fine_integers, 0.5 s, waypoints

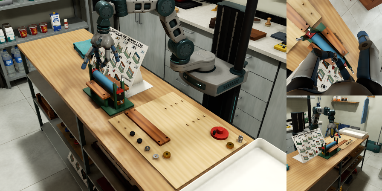R 653 -134 228, 14 -3 -99, 6 -100 3, 14, tips 0 -16 156, 99 0 155, 0 17 156, -98 0 155. Base. Camera 1209 986 875, -48 -67 -56, -81 59 0
65279,-13367,22788,31028,929,2148,1418,0,-1574,15620,9858,0,15544,0,1744,15633,-9757,0,15546,0,0,0

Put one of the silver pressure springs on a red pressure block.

63475,-26176,21127,31323,743,1428,5,0,-1072,15360,9807,0,15569,0,673,15108,-9708,0,15567,-35,2,-7
